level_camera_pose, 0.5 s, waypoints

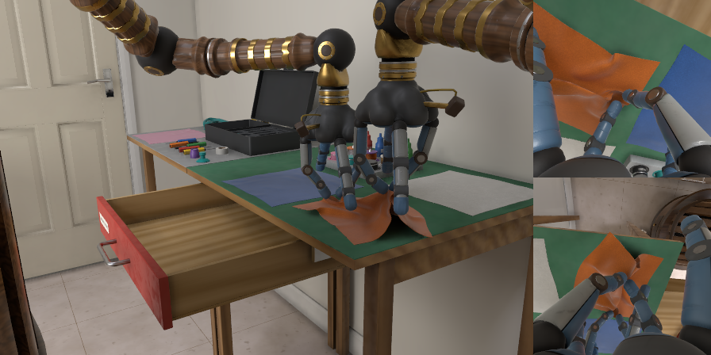R 213 230 781, 0 100 0, -99 0 16, 0, tips 0 -2 178, 121 0 175, 0 17 177, -121 0 174. L 130 282 935, 0 100 -1, -100 0 -8, 8, tips 0 14 179, 144 0 160, 0 -14 178, -146 0 158. Base. Camera 1134, -1 26 97, 100 3 0
R553557445500600500401500516000t500500500i500500500m500500500r500500500 L532571484500600499400500492008t500500500i500500500m500500500r500500500 B500500500

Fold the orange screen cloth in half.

Rt500502499i501500499m500496498 L534570484500600500400500492011t500503500i503500497m500497500r499500499
